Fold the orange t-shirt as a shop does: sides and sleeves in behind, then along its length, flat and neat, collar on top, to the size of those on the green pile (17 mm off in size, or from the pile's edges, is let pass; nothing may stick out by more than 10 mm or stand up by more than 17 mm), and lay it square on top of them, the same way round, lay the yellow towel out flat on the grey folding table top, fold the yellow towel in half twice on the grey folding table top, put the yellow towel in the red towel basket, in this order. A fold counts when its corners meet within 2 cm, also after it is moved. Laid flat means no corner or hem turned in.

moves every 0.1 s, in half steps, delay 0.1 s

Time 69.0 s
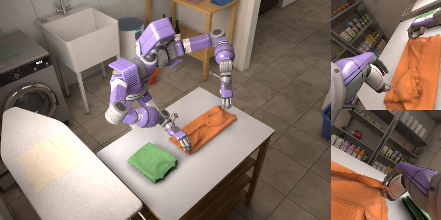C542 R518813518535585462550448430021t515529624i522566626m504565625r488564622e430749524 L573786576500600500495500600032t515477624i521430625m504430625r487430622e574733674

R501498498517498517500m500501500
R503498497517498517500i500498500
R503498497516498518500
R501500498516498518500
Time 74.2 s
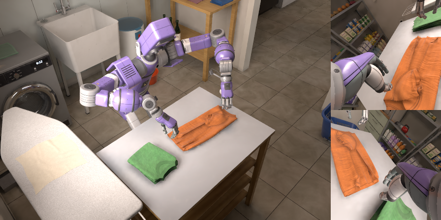C542 R493790525498600496594501466026t515526625i521567625m504567625r487568621e398727533 L573786576500600500495500600032t515477624i521430625m504430625r487430622e574733674

R456494469497508503500e462502518
R452494471497508503500e464504519
R452496474500508503500e461508520
R455500479502506501500e464512519
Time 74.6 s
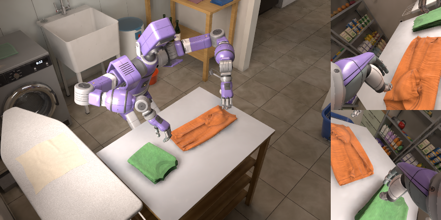C542 R484788518495600494592502461026t515526625i521567625m504567625r487568621e390728537 L573786576500600500495500600032t515477624i521430625m504430625r487430622e574733674

R457502483503504500500e464518519
R459504487504502498500e464524519
R465508492505500497500e472528516
R473512498508498496500e474534513
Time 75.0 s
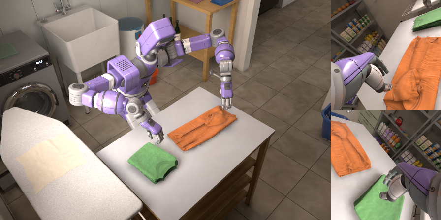C542 R474789514496600497591502458026t515526625i521567625m504567625r487568621e381733542 L573786576500600500495500600032t515477624i521430625m504430625r487430622e574733674

R481514505508496496500e480538509
R490516510507492495500e485542506
R499516517508488494500e489540504
R508516522509486492500e496544499
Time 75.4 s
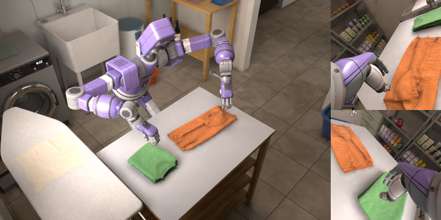C542 R470792515500600503592501462026t515526625i521567625m504567625r487568621e376741544 L573786576500600500495500600032t515477624i521430625m504430625r487430622e574733674

R517514527509482492500
R526512529506478492500e510546488
R532512534506476492500e518542484
R538506536506474492500e522536482
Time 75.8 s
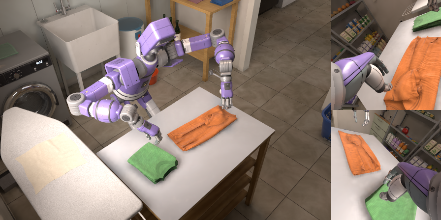C542 R474795521505599509597497475026t515526625i521567625m504567625r487568621e377751543 L573786576500600500495500600032t515477624i521430625m504430625r487430622e574733674

R540504540504472493500e529530480
R541502541502472494500e533522478
R541500541501470496500e535516477
R540496540498470496500e537510476
